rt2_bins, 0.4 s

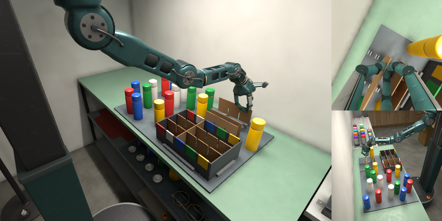R 727 -151 147, 14 -28 -95, -99 0 -14, 0, tips 0 -10 152, 5 3 151, -6 3 151. Base. Camera -94 -522 632, 54 66 -52, 78 -63 0

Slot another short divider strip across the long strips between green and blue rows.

0 128 128 154 128 128 128 217 128 128 128 128 128 128 128 128 128 128 128 128
